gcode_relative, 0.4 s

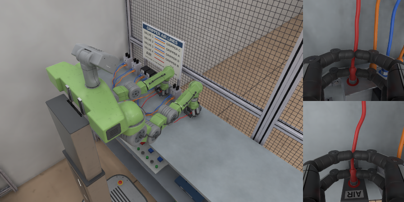R 663 -97 40, -4 1 -100, 5 100 0, 0, tips 19 -8 130, 18 7 130, -18 10 129, -18 -12 129. L 661 219 41, -4 30 -95, 2 96 30, 0, tips 19 8 130, 18 -6 129, -18 -12 129, -18 10 129. Base. Camera -290 -761 1217, 49 55 -68, 75 -66 1

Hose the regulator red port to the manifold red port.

T1 G91 G1 X-1.6 Y0.0 Z0.2
T2 G91 G1 X-0.2 Y0.1 Z0.3
T2 M100 (index) 0.0 1.6 -0.5
M100 (base) -0.4 0.0 0.0
